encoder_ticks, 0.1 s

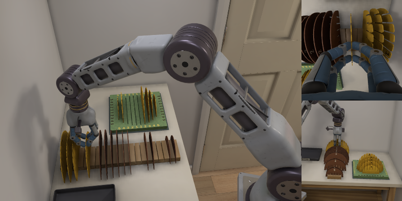R joints 7 40 81 0 59 -27, 941 -80 108, -1 0 -100, 94 34 -1, 0, tips 19 -6 146, 18 6 146, -18 7 145, -18 -6 146. Torso joints 352. Base. Camera 566 536 854, 17 -75 -64, -97 -23 0
2130,2508,2974,2050,2715,1740,0,19,-6,146,18,6,146,-18,7,145,-18,-6,146,352,0,0,2048

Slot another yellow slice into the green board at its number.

2130,2493,2960,2050,2744,1739,0,19,4,141,18,-10,138,-18,-8,139,-18,10,139,352,0,0,2048
